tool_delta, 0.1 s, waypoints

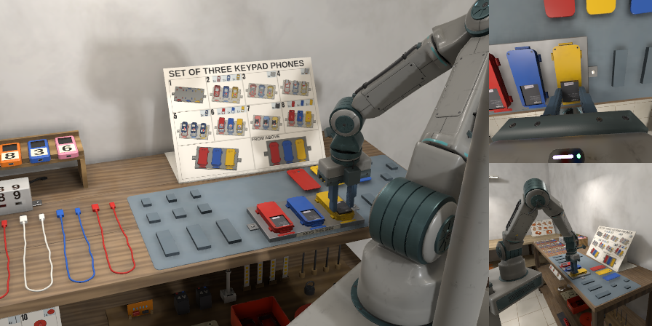R 237 676 1159, 4 100 8, 93 -6 35, 33. Base. Camera 716, 1 44 90, 100 -2 0

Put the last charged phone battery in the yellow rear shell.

R498498501504497500498 B500500500
